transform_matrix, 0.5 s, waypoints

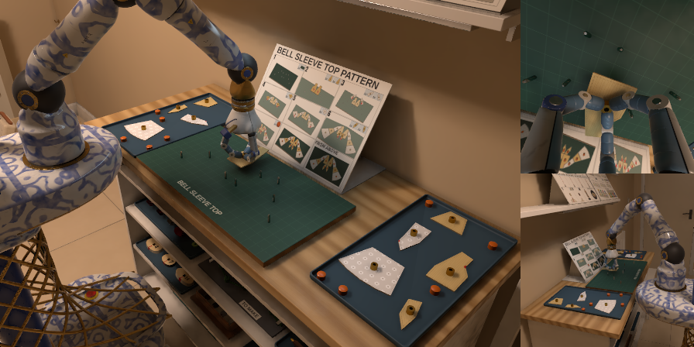R 460 -262 49, 0 -1 -100, 14 99 -1, 9, tips 0 -13 132, 11 6 132, -11 6 132. Base. Camera -199 -1088 693, 55 63 -55, 76 -65 0
matrix: -0.990 0.142 -0.004 0.460 0.142 0.990 -0.007 -0.262 0.003 -0.007 -1.000 0.049; gripper: 0.009; thumb: 0.000 -0.013 0.132; index: 0.011 0.006 0.132; middle: -0.011 0.006 0.132
base: 0.000 0.000 0.000

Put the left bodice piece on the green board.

matrix: -0.988 0.151 -0.003 0.460 0.151 0.988 -0.007 -0.262 0.002 -0.008 -1.000 0.037; gripper: 0.000; thumb: 0.000 -0.008 0.129; index: 0.003 0.002 0.127; middle: -0.003 0.000 0.126
base: 0.001 0.000 0.000
